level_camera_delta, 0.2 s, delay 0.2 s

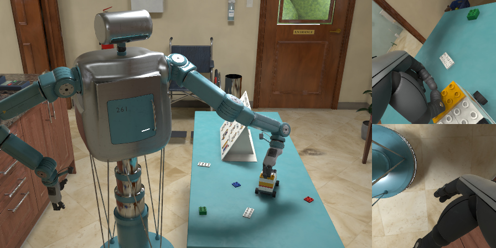R -552 941 1375, 3 55 83, -9 83 -55, 96, tips 15 -12 123, 21 106 124, 4 106 125. L 360 881 1410, -1 100 0, 44 0 90, 0, tips 18 -38 105, 19 -55 107, 6 -43 68. Base. Camera 1707, 0 40 92, 100 0 0

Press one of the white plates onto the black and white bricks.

R500500500t500500500i500500500m500500500 L495493494500495500507t499508501i498491501m500500507
